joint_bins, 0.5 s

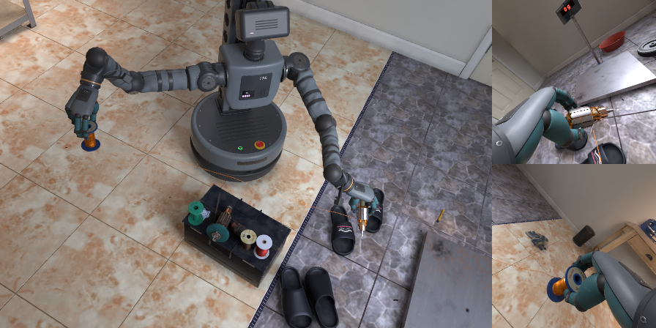R joints 10 90 52 73 62 -99 -5, 310 -617 608, 13 -15 -98, 86 -47 19, 27, tips 16 24 123, 24 70 125, 7 63 125, -10 43 55, -22 42 50. L joints 70 12 -49 46 -3 -94 84, 640 270 348, 15 24 -96, -39 -88 -29, 34, tips 14 -20 125, 24 -70 126, 7 -68 126, -10 -43 56, -22 -42 51. Torso joints 115. Camera 1254 -508 1595, -57 26 -78, 29 95 11

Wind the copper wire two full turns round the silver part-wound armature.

130 127 129 129 122 121 127 33 128 128 128 128 128 128 128 128 128 128 128 128 128 128 128 131 128 153 123 140 125 152 51 128 128 128 128 128 128 128 128 128 128 128 128 128 128 128 128
